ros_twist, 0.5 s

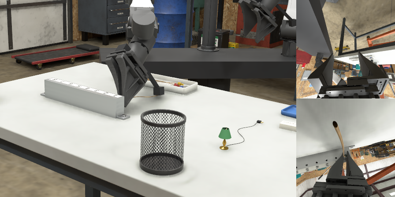R 718 -398 24, 71 -46 -53, 67 68 31, 8. L 270 68 109, 4 -62 -78, 97 21 -13, 75. Camera 1857 -494 389, -95 13 -30, 13 99 3

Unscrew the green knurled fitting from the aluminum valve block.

right_twist: {linear: {x: -0.001, y: -0.001, z: 0.000}, angular: {x: 0.00, y: 0.00, z: 0.00}}
right_gripper: {position: 0.003}
left_twist: {linear: {x: 0.000, y: 0.000, z: 0.000}, angular: {x: 0.00, y: 0.00, z: 0.00}}
left_gripper: {position: 0.075}
